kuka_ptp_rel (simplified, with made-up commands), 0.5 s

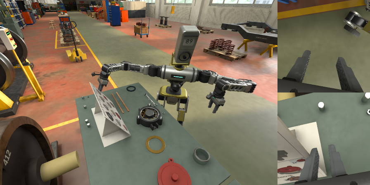R joints 103 104 -85 97 -107 88 37, 323 -640 149, 28 -31 -91, -74 -67 0, 20. L joints 87 75 -69 134 -79 103 -10, 300 271 121, 0 1 -100, -94 -33 0, 50. Torso joints 356. Base. Camera 1127 -95 774, -79 -19 -58, -24 97 0

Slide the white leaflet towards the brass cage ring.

R: PTP_REL {A1 -1.66, A2 -5.86, A3 -0.10, A4 1.72, A5 -0.60, A6 0.64, A7 7.74}
R: GRIP(20.0)
